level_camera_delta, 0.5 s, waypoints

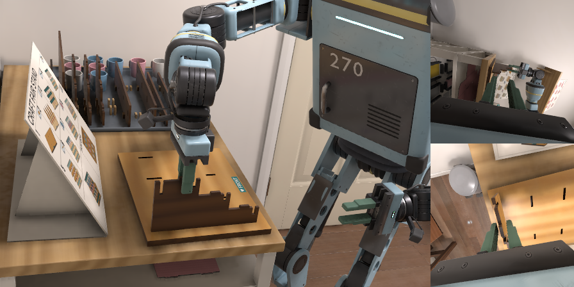R 11 598 966, 0 100 0, -30 0 95, 20. L 370 673 1033, -93 -1 -36, 1 -100 0, 24. Base. Camera 724, 5 46 89, 99 -12 0

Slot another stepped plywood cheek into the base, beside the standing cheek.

R474432556500517500500 L500500500
